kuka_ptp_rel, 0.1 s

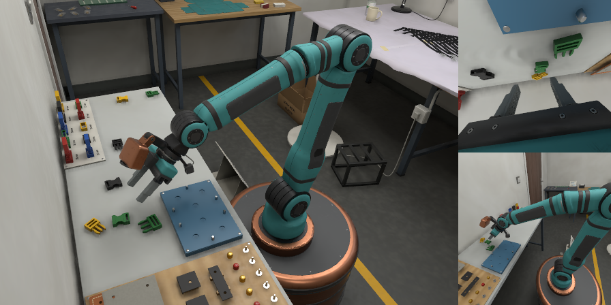R joints 19 -17 127 4 22 -6, 600 -183 925, 70 -22 -67, 29 96 -2, 61. Base. Camera 1007 482 1632, -61 -51 -60, -66 75 4

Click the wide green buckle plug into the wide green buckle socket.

PTP_REL {A1 -1.90, A2 0.11, A3 0.45, A4 -3.04, A5 0.27, A6 4.14}
